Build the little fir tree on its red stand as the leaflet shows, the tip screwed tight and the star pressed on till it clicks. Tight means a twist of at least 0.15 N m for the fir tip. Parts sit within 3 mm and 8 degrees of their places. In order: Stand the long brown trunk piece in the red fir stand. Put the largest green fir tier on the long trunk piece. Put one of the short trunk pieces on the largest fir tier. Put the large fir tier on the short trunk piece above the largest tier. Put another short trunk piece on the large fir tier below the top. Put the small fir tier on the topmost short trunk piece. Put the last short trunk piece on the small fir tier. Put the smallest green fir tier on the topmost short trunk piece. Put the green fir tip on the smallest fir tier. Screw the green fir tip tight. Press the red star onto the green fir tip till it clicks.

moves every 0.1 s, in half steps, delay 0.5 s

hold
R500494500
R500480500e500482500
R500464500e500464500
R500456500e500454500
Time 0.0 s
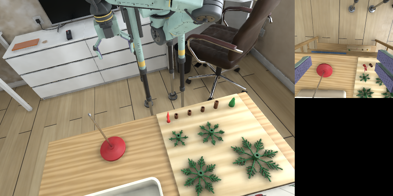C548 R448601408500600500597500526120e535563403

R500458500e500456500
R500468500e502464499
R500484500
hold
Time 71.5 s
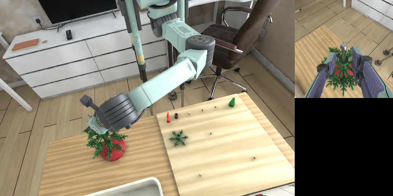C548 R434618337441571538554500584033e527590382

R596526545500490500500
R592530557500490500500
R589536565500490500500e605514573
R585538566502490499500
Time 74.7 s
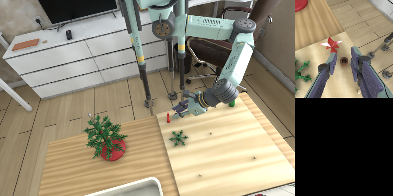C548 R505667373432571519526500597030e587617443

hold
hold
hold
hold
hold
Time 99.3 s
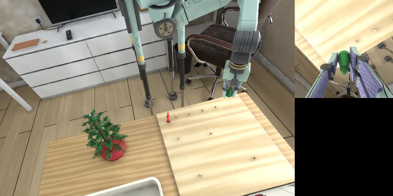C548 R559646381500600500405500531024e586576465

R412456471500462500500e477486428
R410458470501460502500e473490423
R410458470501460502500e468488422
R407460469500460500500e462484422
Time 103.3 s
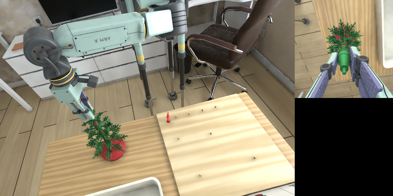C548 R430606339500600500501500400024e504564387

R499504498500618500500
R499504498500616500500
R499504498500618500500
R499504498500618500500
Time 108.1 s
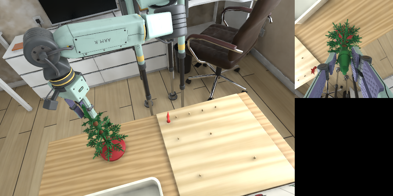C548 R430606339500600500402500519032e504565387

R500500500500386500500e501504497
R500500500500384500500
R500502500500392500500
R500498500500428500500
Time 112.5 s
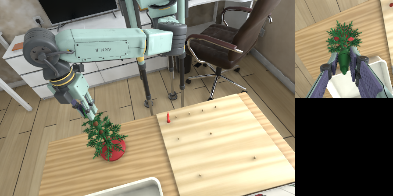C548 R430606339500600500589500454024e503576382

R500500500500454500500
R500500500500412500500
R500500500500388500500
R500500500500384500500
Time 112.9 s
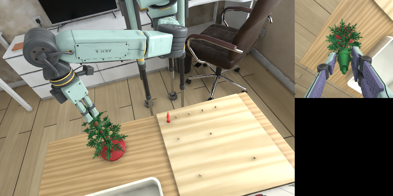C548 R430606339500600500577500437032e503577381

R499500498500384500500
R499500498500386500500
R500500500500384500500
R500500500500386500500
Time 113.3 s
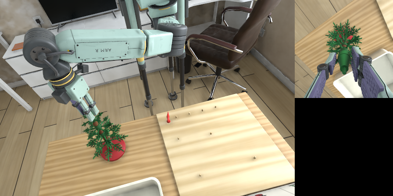C548 R430606339500600500599500483032e503575382

R500500500500384500500
R502500499500384500500
R502500499500386500500
R500500500498384501500
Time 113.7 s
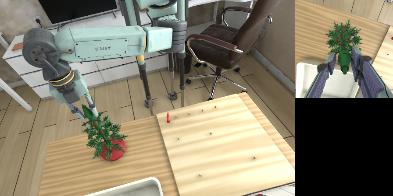C548 R430606339501600500578499562032e503573383

R500498500498384501500
R501500502500384500500
R502500499501386502500
R502500499500386500500
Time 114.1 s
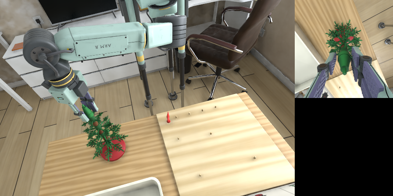C548 R430606339500600501507499600032e504570384

R500500500500382500500e500492504
R499498503500384500500
R500500500500384500500e501496502
R502500499500386500500e501506497
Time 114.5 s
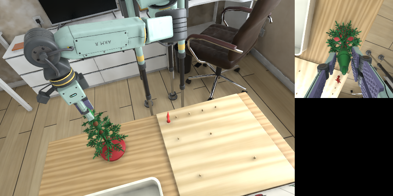C548 R430606339500600500424500565032e505566386

R500500500501382502500
R500502500500382500500e501496502
R498498501500384500500e499502498
R498500501500386500500
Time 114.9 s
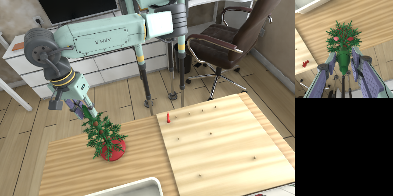C548 R430606339500600500401500488032e504564387

R500502500500384500500
R500500500500390500500
R498498501501430502500
hold
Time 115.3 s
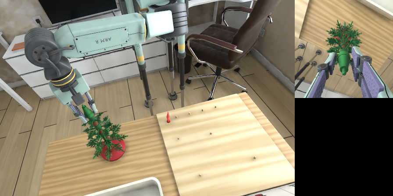C548 R430606339500600500434500425032e505564387

R502500499500496500500
R502500499500500500468
hold
hold
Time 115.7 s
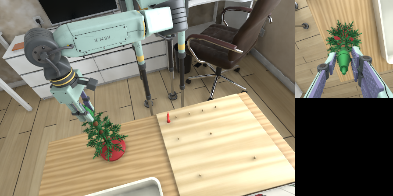C548 R430606339500600500499500400032e504562388

hold
hold
hold
hold
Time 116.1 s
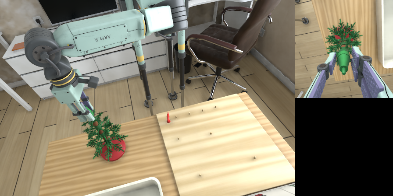C548 R430606339500600500501500400028e504562388

hold
R500500500500546500500
R500500500500592500500
R500500500500614500500
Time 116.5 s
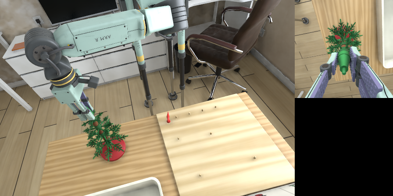C548 R430606339500600500501500400024e505562388

R500500500500616500500
R500500500500618500500
R500500500500618500500
R500500500498616501500
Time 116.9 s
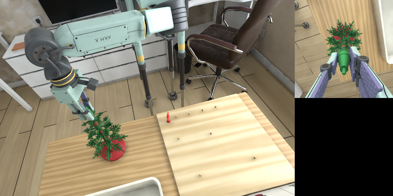C548 R430606339500600500470500405024e505563387

R500500500498618501500
R500500500500614500500
R499500498500616500500
R499500498500616500500
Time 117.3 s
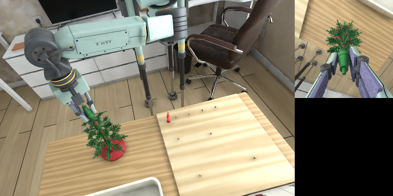C548 R430606339500600500410500457024e505567385

R499500498500618500500
R500500500500614500500
R500500500500616500500
R500500500500614500500
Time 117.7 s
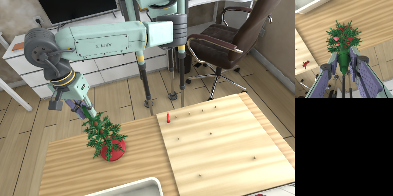C548 R430606339500600500407500538024e504571384

R499500498500618500500
R499500498500616500500
R500500500500614500500e500500500
R500500500500614500500
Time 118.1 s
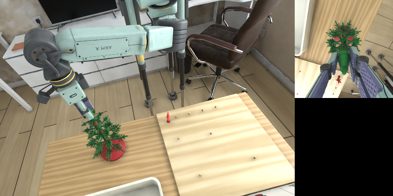C548 R430606339500600500466500594024e504573383

R500500500500616500500
R500500500500616500500
R500500500500616500500
R500500500500618500500e501488504
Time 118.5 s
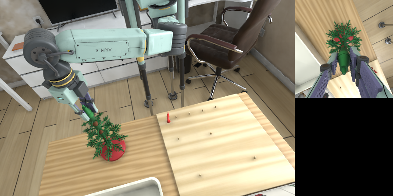C548 R430606339500600500556500583024e503575382

R500500500500616500500
R500500500500616500500
R500500500500608500515
R500500500500570500508
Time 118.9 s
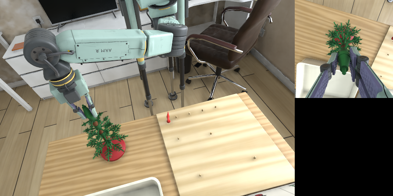C548 R430606339500600500597500525024e503577382

R500500500500528500500
hold
R500500500500492500500
R500500500500454500500
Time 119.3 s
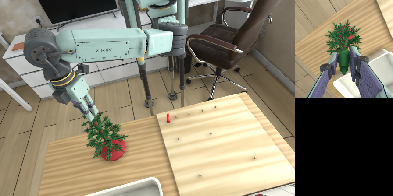C548 R430606339500600500585500447024e504576382

R500500500500412500500
R499500498500388500500
R499500498500384500500
R500500500500382500500
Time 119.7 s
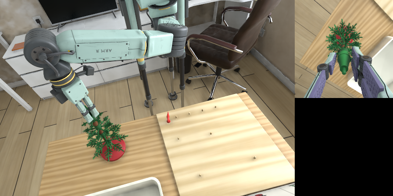C548 R430606339500600500580500440032e503577382

R500500500500384500500
R500500500500384500500
R500500500501386502500
R502500499500382500500
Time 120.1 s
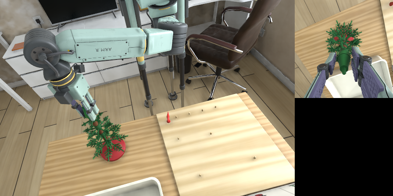C548 R430606339500600500599500515032e503574382

R500500500500384500500
R500500500500386500500
R500500500500384500500
R502500499500384500500e502476512
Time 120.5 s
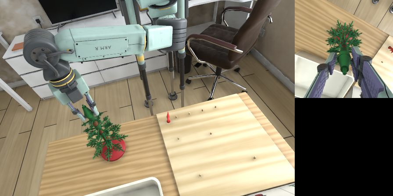C548 R430607339500600500564500576032e504572383

R500500500500384500500
R500498500500386500500
R500498500500386500500e503496503
R502500499500384500500
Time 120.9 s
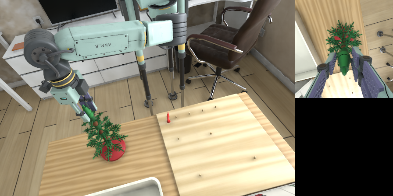C548 R430607339500600500486500599032e504568385

R503502501500386500500e504500500
R501500502500384500500e503506497
R498500501500386500500
R499500498500382500500e499496503
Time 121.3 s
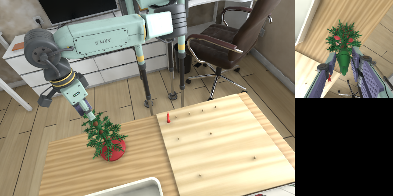C548 R430606339500600500417500556032e504565387

R500498500500384500500e500502500
R500500500500386500500
R500502500500384500500e499502498
R498500501500382500500e501504497
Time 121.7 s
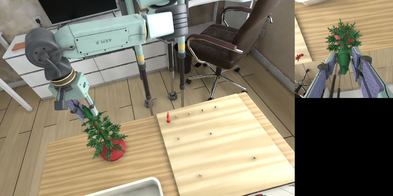C548 R430607339500600500403500477032e505565387

R498500501500390500500
R500500500500430500500
R500500500500472500500
hold
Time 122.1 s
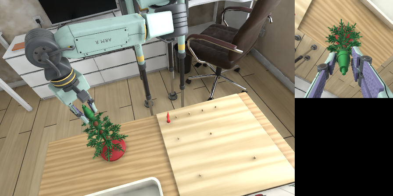C548 R430607339500600500451500413032e505564387

R500500500500500500468
hold
hold
hold
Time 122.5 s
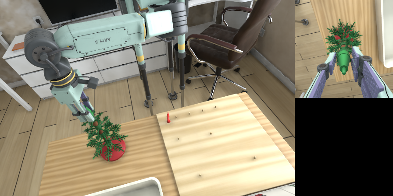C548 R430607339500600500502500400032e505564387

hold
hold
hold
hold
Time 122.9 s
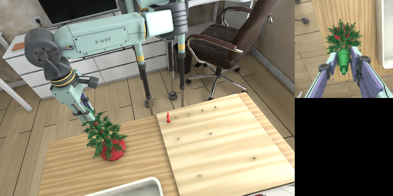C548 R430607339500600500502500400025e505564387

R500500500500546500500
R502500499500594500500
R502500499500616500500
R501500497500616500500
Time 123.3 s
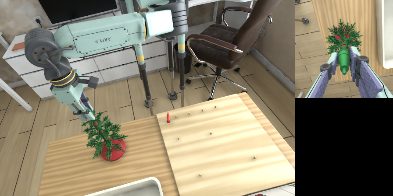C548 R430607339500600500501500400024e505564387

R499500498500616500500
R499500498500614500500
R500500500500616500500
R500500500500616500500
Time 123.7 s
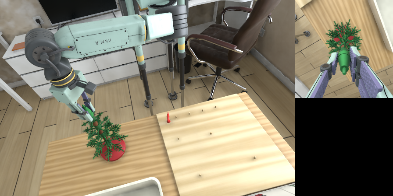C548 R430607339500600500451500413024e505566386

R500500500500616500500
R499500498500618500500
R499500498500618500500
R499500498500616500500
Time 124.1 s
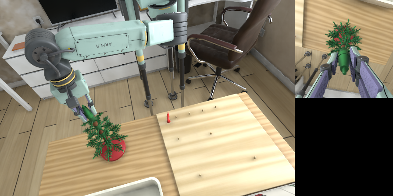C548 R430607339500600500401500487024e505570384

R500500500500616500500
R498500501500618500500
R497500499500614500500
R497500499500616500500
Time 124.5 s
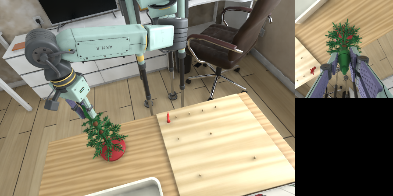C548 R430607339500600500418500557024e504573383

R498500501498616501500e501496502
R498500501498616501500
R498500501500616500500
R498500501500616500500
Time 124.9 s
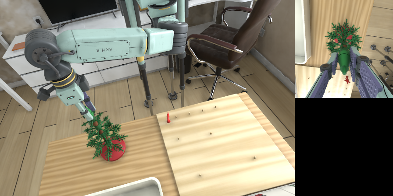C548 R430607339500600500487500599024e504575382

R498500501500616500500e503494503
R498500501500616500500
R500500500500616500500
R500500500500618500500
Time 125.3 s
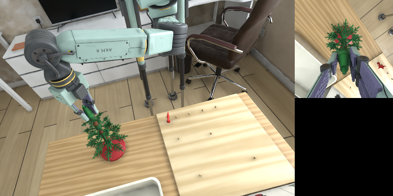C548 R430607339500600500565500576024e503576382

R500500500500618500500
R500500500500610500515
R500500500500568500508
R500500500500528500500
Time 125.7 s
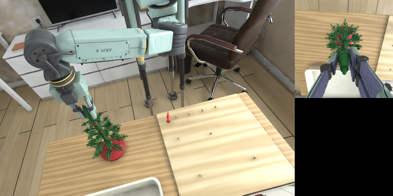C548 R430607339500600500600500505024e503576382

hold
R500500500500492500500
R500500500500454500500
R500500500500412500500
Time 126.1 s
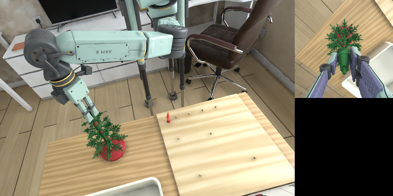C548 R430607339500600500577500437032e503578381

R502500499500388500500
R500500500500384500500
R500500500500382500500
R500500500500384500500
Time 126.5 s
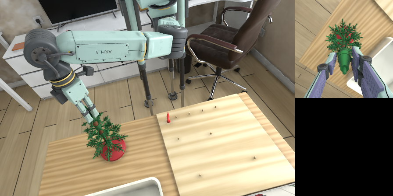C548 R430607339500600500584500446032e503577381

R500500500500386500500
R500500500500384500500
R500500500500386500500
R502500499498382501500
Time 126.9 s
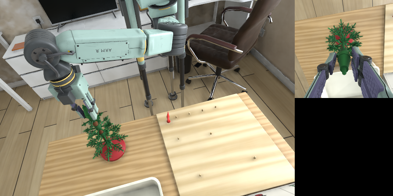C548 R430607339501600500597499525032e504575382

R502498499498386501500
R500498500501384502500
R500500500501384502500
R500500500500386500500
